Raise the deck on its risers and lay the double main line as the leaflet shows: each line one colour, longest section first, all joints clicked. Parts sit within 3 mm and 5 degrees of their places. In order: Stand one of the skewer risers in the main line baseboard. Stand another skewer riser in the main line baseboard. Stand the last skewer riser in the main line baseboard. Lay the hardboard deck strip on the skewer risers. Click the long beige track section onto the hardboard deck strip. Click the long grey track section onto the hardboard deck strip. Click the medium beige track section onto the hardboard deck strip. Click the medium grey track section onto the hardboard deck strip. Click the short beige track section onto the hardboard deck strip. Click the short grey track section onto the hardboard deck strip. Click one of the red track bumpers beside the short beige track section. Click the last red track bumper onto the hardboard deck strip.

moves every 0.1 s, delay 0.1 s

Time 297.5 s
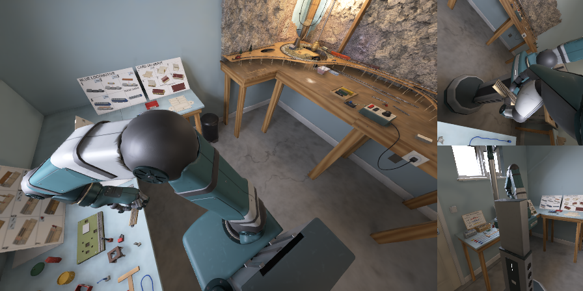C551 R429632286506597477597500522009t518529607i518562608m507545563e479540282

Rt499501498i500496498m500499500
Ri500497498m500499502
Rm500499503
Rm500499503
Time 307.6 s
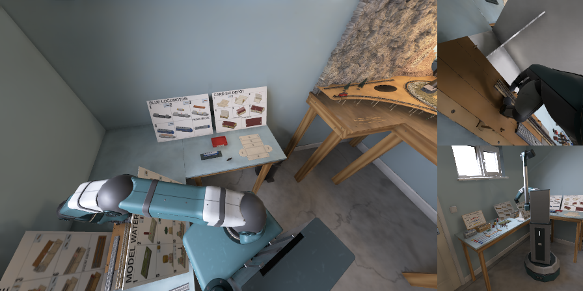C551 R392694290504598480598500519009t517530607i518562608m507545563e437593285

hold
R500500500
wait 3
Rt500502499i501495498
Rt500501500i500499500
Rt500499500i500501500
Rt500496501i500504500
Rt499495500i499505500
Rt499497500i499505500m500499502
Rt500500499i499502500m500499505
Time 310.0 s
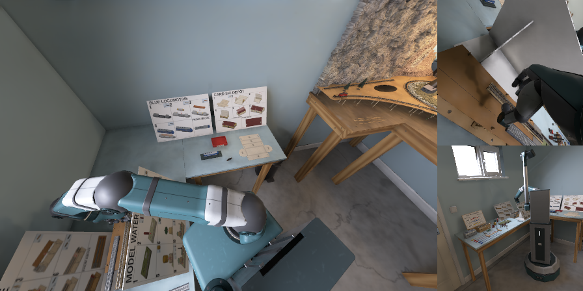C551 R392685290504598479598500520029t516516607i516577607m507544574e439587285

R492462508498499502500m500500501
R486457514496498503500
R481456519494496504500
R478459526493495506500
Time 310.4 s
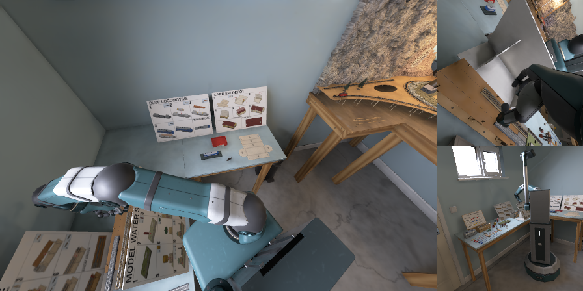C551 R387669294501597475597505522029t516516607i516577607m507544574e441582287

R477464531492494508500
R478468537491492509500
R480472541491491510500
R483476545492490512500
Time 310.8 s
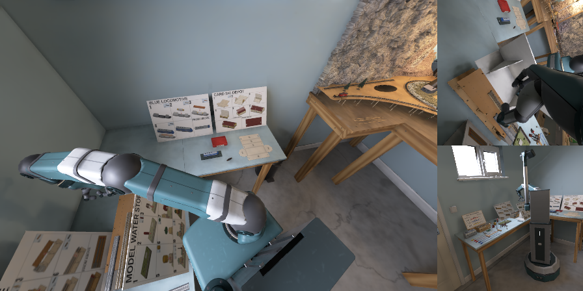C551 R377653310492592462592521532029t516516607i516577607m506544575e442584297

R488479547493489513500
R494482548493488513500
R499485548494488513500
R503487548496487513500
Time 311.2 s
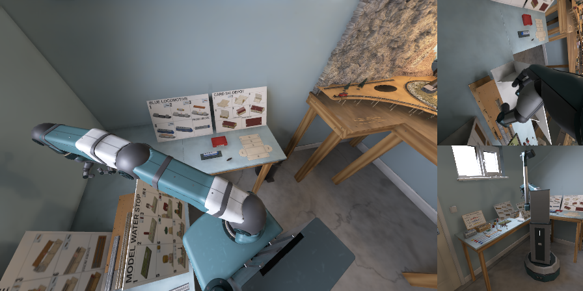C551 R373645327484586451582539542029t516516607i516577607m506544575e444585305

R508488547497487513500
R515491544498486512500
R520492542499486512500
R525492539501486512500
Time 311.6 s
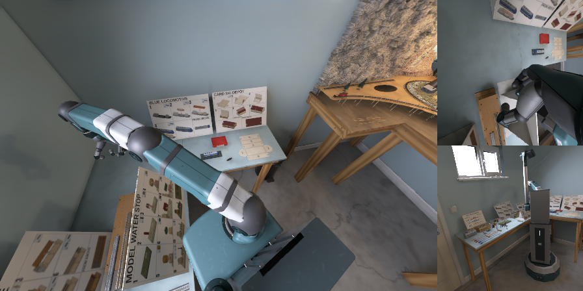C551 R378641347479580444563555555029t516516607i516577607m506544575e451579315

R529493537502486512500
R534494533503485511500
R537495530504485510500
R541496525505485509500
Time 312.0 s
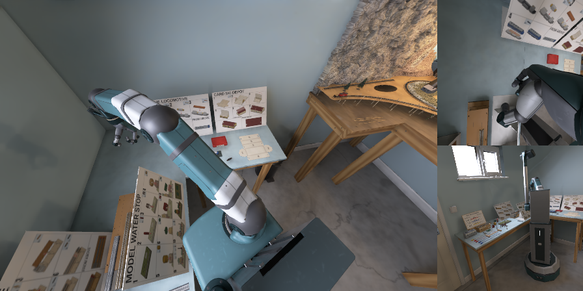C551 R393638364479579442537561570029t516516607i516577607m506544575e467561319

R545496521506484508500
R549497516507484508500
R552497512508485507500
R553498506508485505500
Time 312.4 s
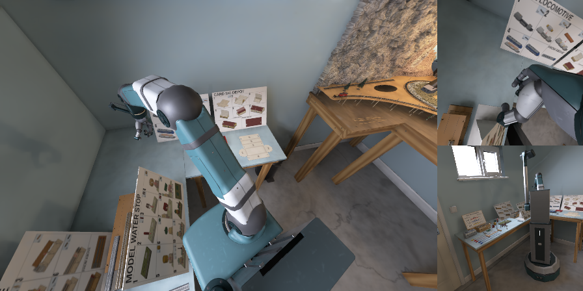C551 R411637371482582445515557581029t516516607i516577607m506544575e478551317

R553498500508486504500
R552499495508487503500
R549499492508488502500
R543499490507490501500
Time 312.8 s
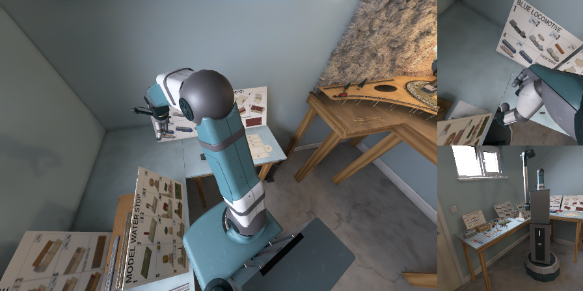C551 R433636370487587453495547588029t516516607i516577607m506544575e494540309

R536499489506492501500
R528500490505494500500
R521500491503495500500
R512500496
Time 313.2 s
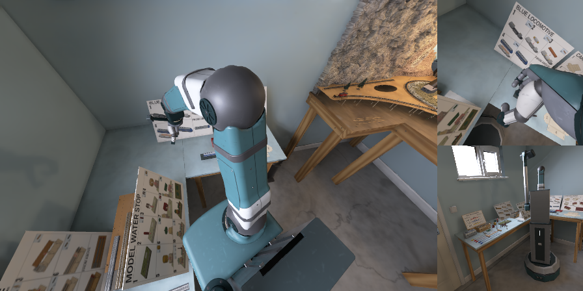C551 R447636366491591460485538591029t516516607i516577607m506544575e504534300

R505500499
hold
R500500501500500500500
hold
B500500503
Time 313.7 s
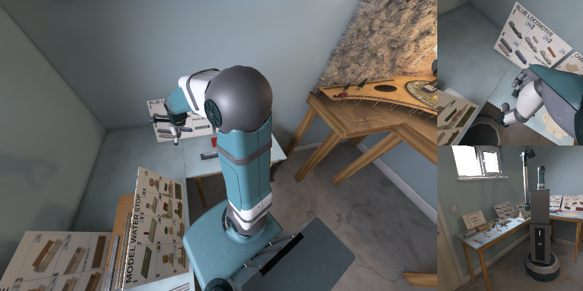C551 R449636365492592461484538591029t516516607i516577607m506544575e506533297

B500500508
B500500514
B500500519
B500500524
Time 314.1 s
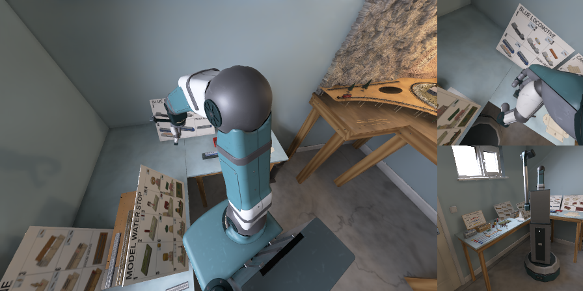C551 R449636365492591460484538591029t516516607i516577607m506544575e506533297

R499500499 B500500530
B500500535
B500500540
B500500544
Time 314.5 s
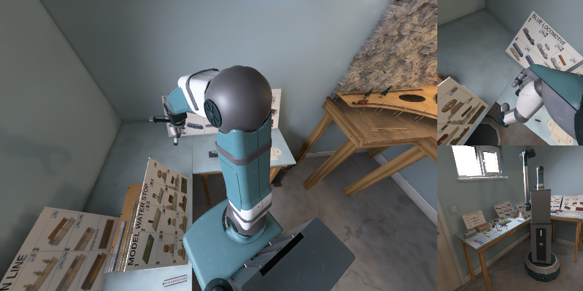C551 R449636365492591460484538591029t516516607i516577607m506544575e506533298

B500500549
B500500554
B500500558
B500500562
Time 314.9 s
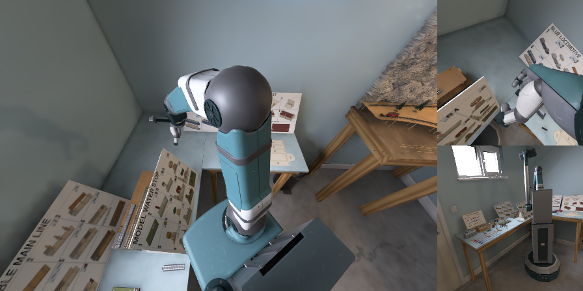C551 R449636365492591460484538591029t516516607i516577607m506544575e507533298

B500500566
B500500570
B500500573
B500500576
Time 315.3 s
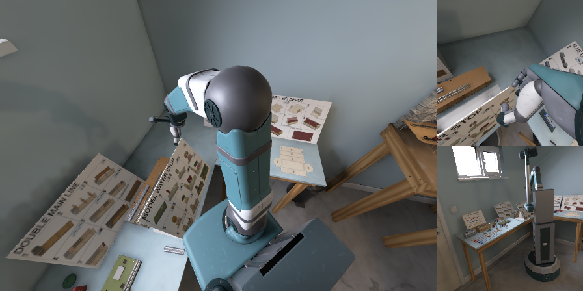C551 R449636365492591460484538591029t516516607i516577607m506544575e507533298

B500500578
R499500499 B500500581
B500500583
B500500585
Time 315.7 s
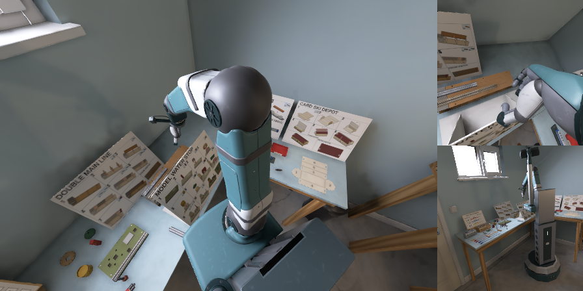C551 R449636365492591460483538591029t516516607i516577607m506544575e507533298

B500500586
B500500587
B500500588
B500500588
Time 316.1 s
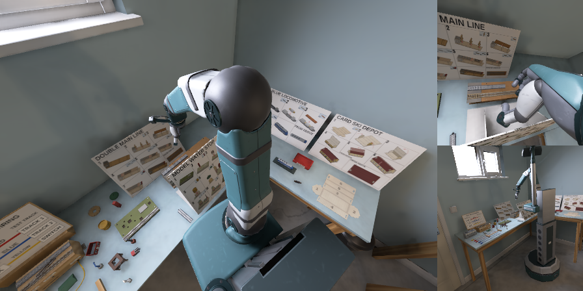C551 R449636365492591460483538591029t516516607i516577607m506544575e507533298

B500500588
B500500588
B500500587
B500500586
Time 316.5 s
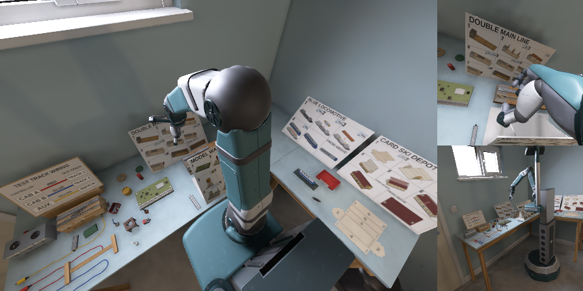C551 R449636365492591460483538591029t516516607i516577607m506544575e507533298

B500500584
B500500583
B500500581
B500500578
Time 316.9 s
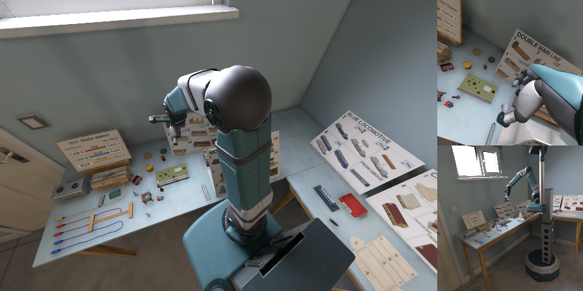C551 R449636365492591460484538591029t516516607i516577607m506544575e507533298

B500500575
B500500573
B500500569
B500500565
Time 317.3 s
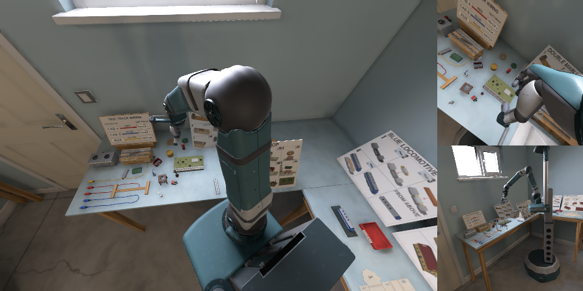C551 R449636365492591460483538591029t516516607i516577607m506544575e506533297

R501499500 B500500561
B500500558
R500500500 B500500553
B500500548
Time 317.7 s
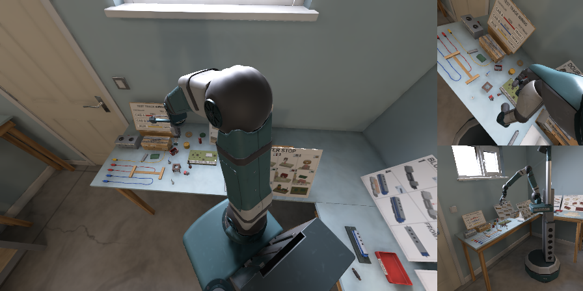C551 R449636365492591460484538591029t516516607i516577607m506544575e506533297

R500500501 B500500543
B500500539
B500500534
B500500529
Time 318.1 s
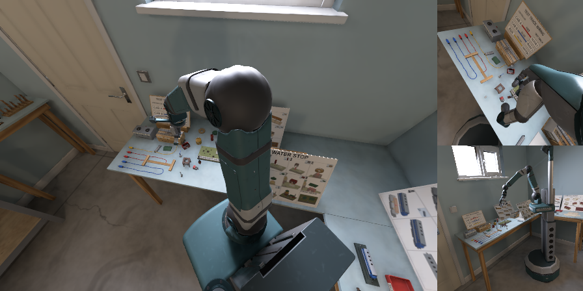C551 R449636365492591460484538591029t516516607i516577607m506544575e506533298

B500500523
B500500518
R501500500 B500500512
B500500507
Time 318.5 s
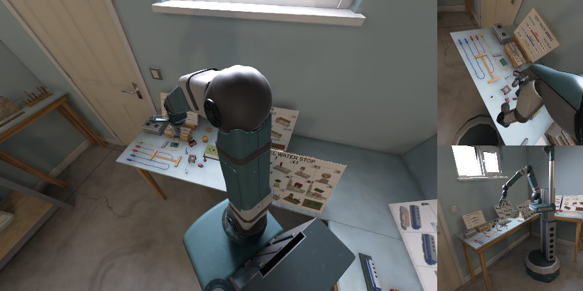C551 R449636365492591460484538591029t516516607i516577607m506544575e506533297

B497500501
B488500494
B474500485
B461501478
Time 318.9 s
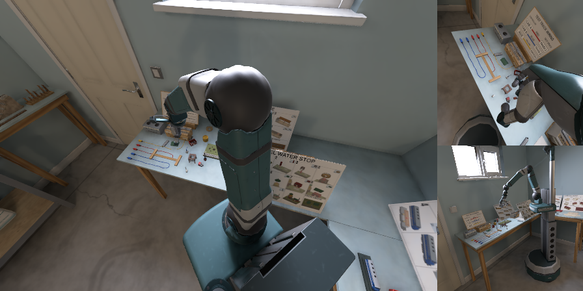C551 R450637365492591460484538591029t516516607i516577607m506544575e507533296

R503498498 B450501472
B442502469
B438502467
B439502467
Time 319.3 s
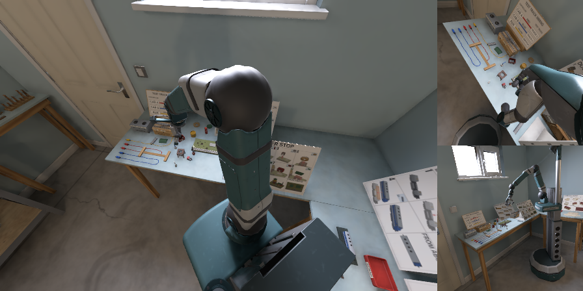C551 R449636365492591460484538591029t516516607i516577607m506544575e506533297

B443502470
B450501474
B461501481
B474501487
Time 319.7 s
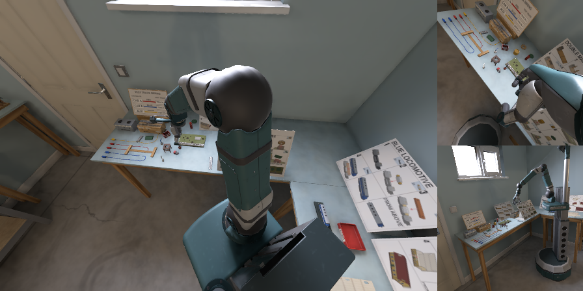C551 R449636365492592461484538591029t516516607i516577607m506544575e506533298

R498501502 B489500493
hold
hold
hold
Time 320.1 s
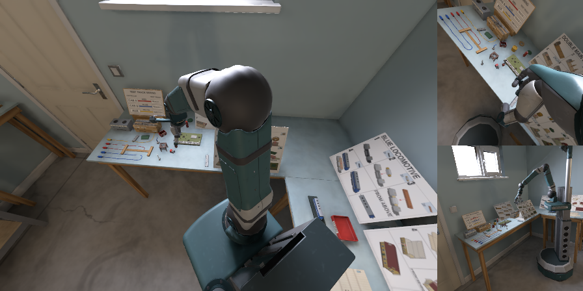C551 R449636365492591460484538591029t516516607i516577607m506544575e506533297

hold
hold
hold
R503500504502497500500
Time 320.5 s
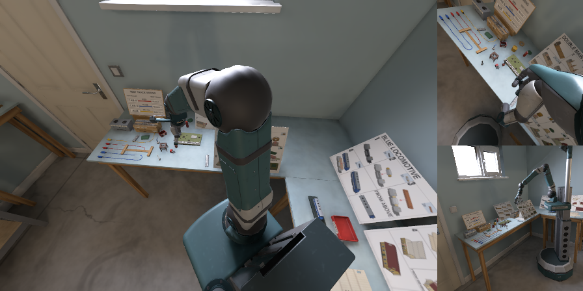C551 R449636365492591460484538591029t516516607i516577607m506544575e506533297

R508500507504494500500
R513500510506492500500
R516501512508490499500
R518502514510488499500
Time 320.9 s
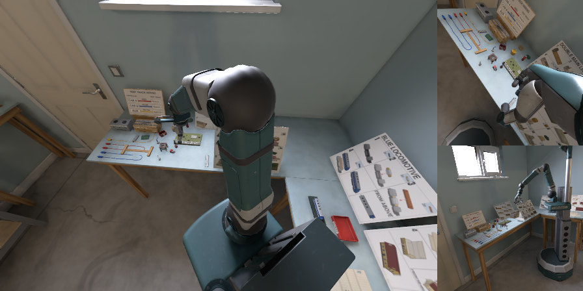C551 R454636369497595468473530592029t516516607i516577607m506544575e508533297

R520504515511487498500
R522506515512487497500
R522508515512487497500
R523512514512488496500
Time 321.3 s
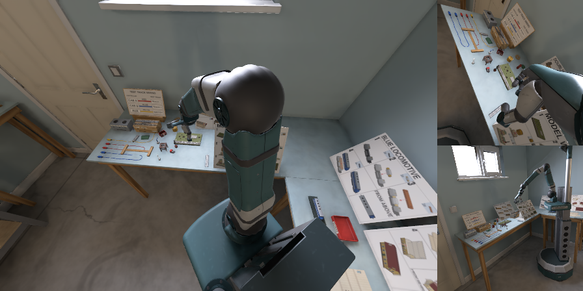C551 R462638375504598482459518589029t516516607i516577607m506544575e510532296

R523517513512488495500
R523523512512488494500
R523530512512489494500
R521538510511490494500
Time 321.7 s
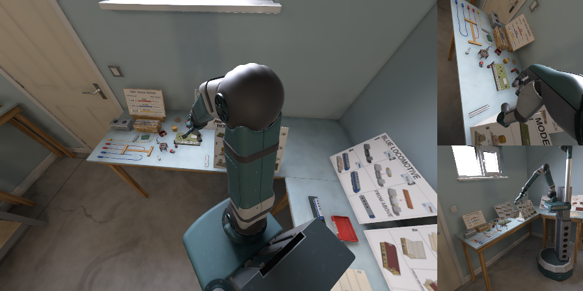C551 R472649382515599504443505582029t516516607i516578607m506544575e510533300

R519545508510492494500
R515549506508494495500
R511549505506496496500
R507545503504497497500
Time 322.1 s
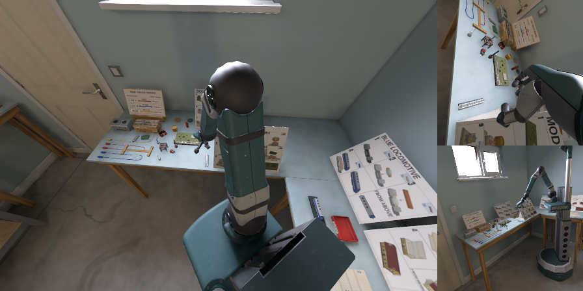C551 R478666385520597516436501577029t516516607i516578607m506544575e506537311

R504540501
R502533500501499499500
R502528500
R501521500
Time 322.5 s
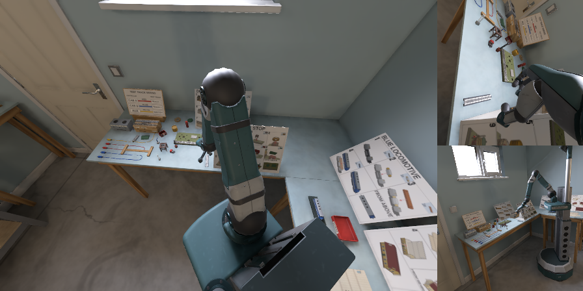C551 R480682385522596519434501575029t516516607i516578607m506544575e501547326

R500514500
R500507500
hold
hold
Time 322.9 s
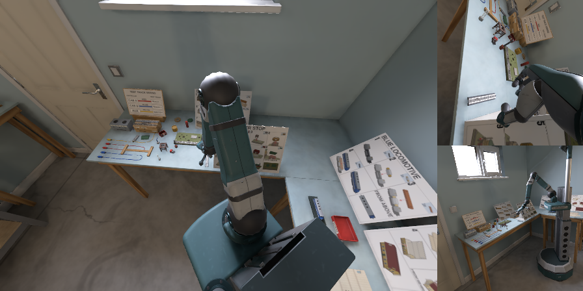C551 R480687385522596519434500575029t516516607i516578607m506544575e499551332

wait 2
R500508501
R501518503
R501525503
R500528503
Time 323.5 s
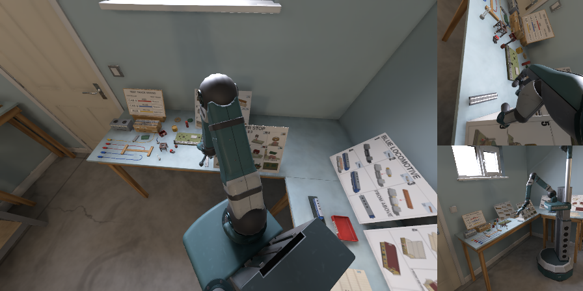C551 R481692386522596519434501575029t516516607i516578607m506544575e498556337

R500530501501501501500
R500531501
R501530500500500500500
R500528500
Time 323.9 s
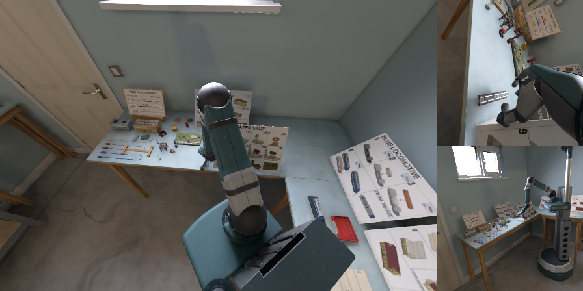C551 R481703387522596519435500576029t516516607i516578607m506544575e496565344

R500523500
R500518500
R500511499
R500505500
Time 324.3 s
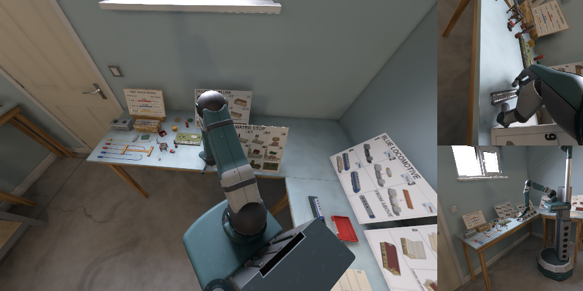C551 R481714387522596519434500576029t516516607i516578607m506544575e493575350

R500502500
hold
Ri500500501
hold
Rt500505500i500496501
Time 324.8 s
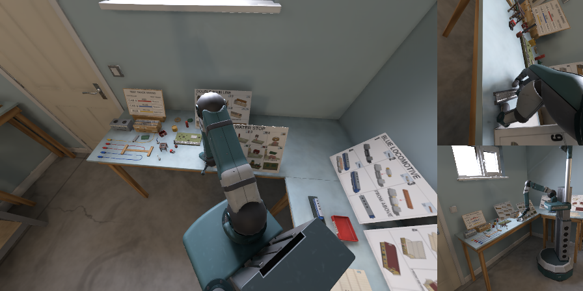C551 R481715387522596519434500576029t516516607i516577607m506544575e493575350

R500501500i500495501
hold
R501500499t501503499i501495500
Rt501502500i501495500
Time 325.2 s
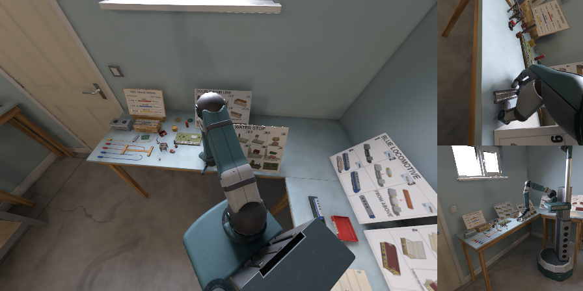C551 R480715387522596519434500576022t516521607i516574608m506544575e493575350

Ri501495500
Rt500501500i500495500
Rt500503500i500495500
Rt500504500i500495501
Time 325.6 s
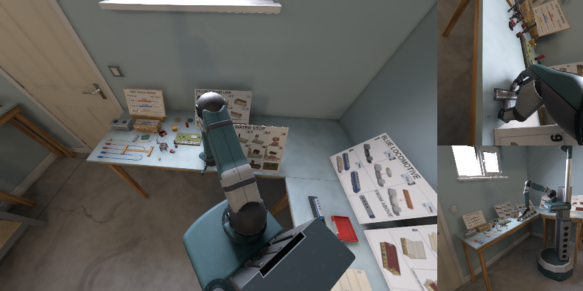C551 R481715387522596519434500575016t517523606i517567607m507544575e493575350

Rt501504500i501495500
Rt501504500i501495500
R500501500i501497500
Rt500500499i500499499m500500499
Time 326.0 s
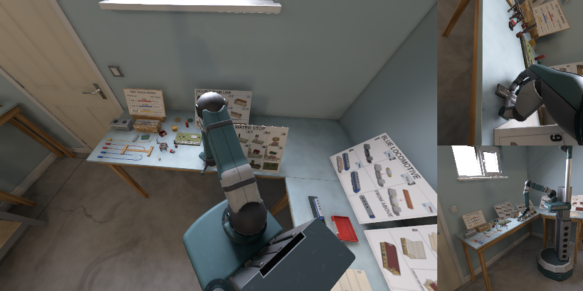C551 R481714387522596519434500575011t517527607i518563608m507544575e493575350

Rt500502498i500497498m500500497
Rt500503498i500496498
R498500502m500500497
R495500504500499500500t500504499i501495499m500500497
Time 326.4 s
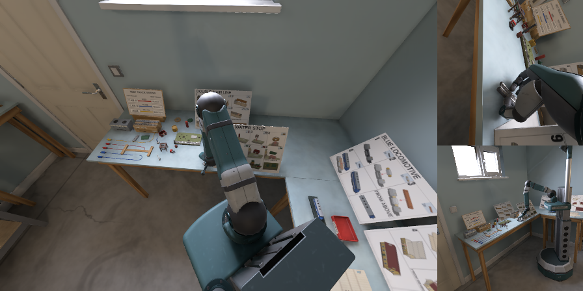C551 R481715387522596519434500575009t517528606i518562607m507544572e493575350

R494500505m500500497
R495501504500499500500t500502499m500500497
Rt500503499i501494498m500500497
R499501501m500500497
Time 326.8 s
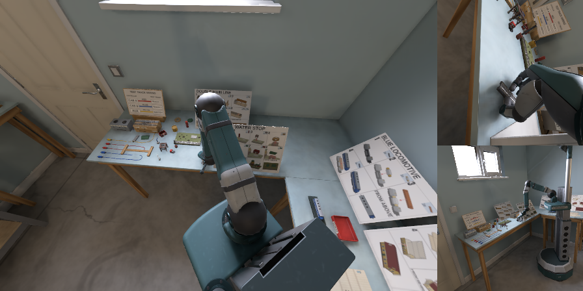C551 R478714389522596519433500575008t518529606i518562608m507544568e492575350

Ri501493497m500500497
Rm500500497
hold
R500499500m500501498
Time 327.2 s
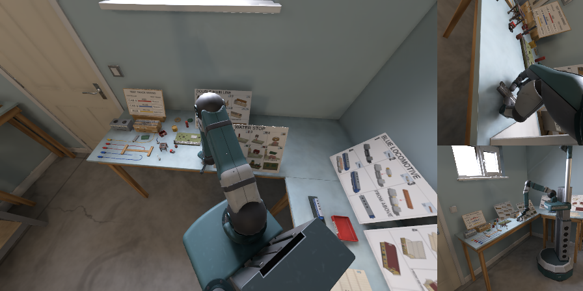C551 R478714389522596519433500575008t518530607i518562608m507544564e492575350

R500496500
R500493501i501494497
R500490501t499501498i501496498
R500484501t499500498m500500501
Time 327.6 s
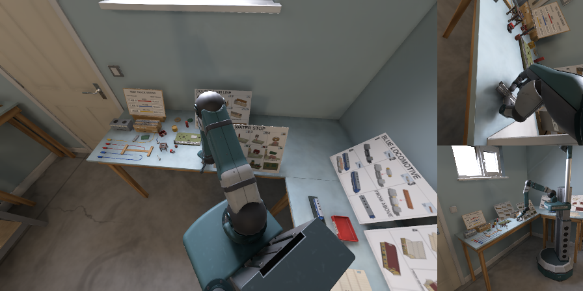C551 R478712389522596520433500575009t518529607i518562608m507545563e493573348

R499478503m500500502
R496472509499500499500m500499503
R493467517498500499500i500497499
R490465527496500499500
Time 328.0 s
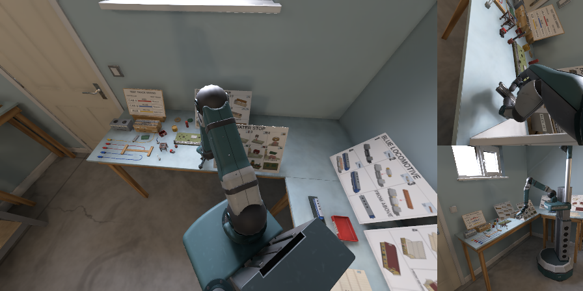C551 R477702391522596519433501574009t518528606i518561608m507544565e494566344

R487466535495500498500
R485470541492500497500
R484474542490500496500
R489481530488500495500
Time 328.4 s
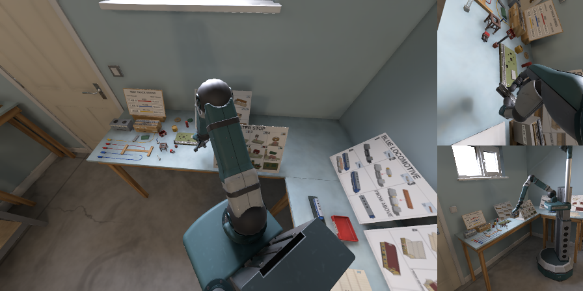C551 R472689406526596510434510574009t518528606i518562608m507544566e496559339

R495487512487500495500
R503492492488500496500
R508496478490500496500
R510499475493500497500
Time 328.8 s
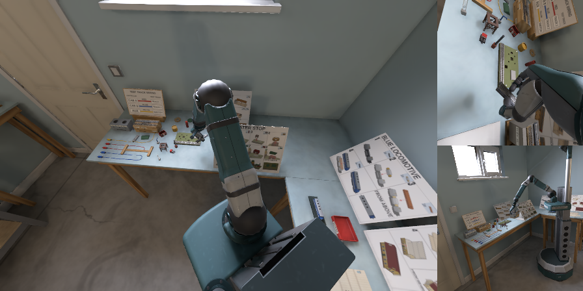C551 R471684408532594493435528571009t518528606i518562608m507544566e496560340

R508500480496500499500
R505500489
R502500496499500500500
hold
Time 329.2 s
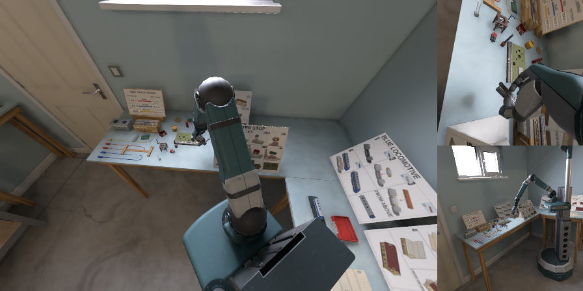C551 R474683401534593488435532569009t518528606i518562608m507544566e497557337

hold
B503500499
B513500494
B527500486
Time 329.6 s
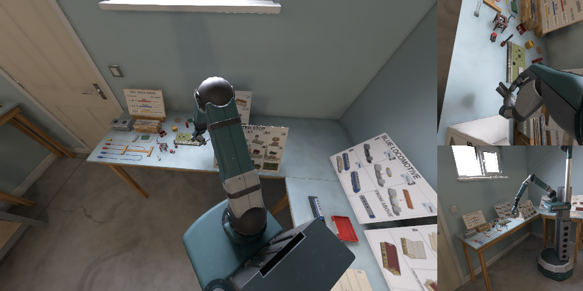C551 R474683401534593488435532569009t518528606i518562608m507544566e497557337

B540499479
B551499474
B558499471
B562498469
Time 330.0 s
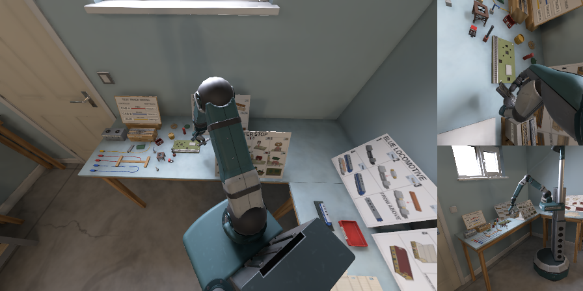C551 R474683401534593488435532569009t518528606i518562608m507544566e498557334

B562498467
B558498470
R501500500 B551499475
R501499499500500500500 B541499479
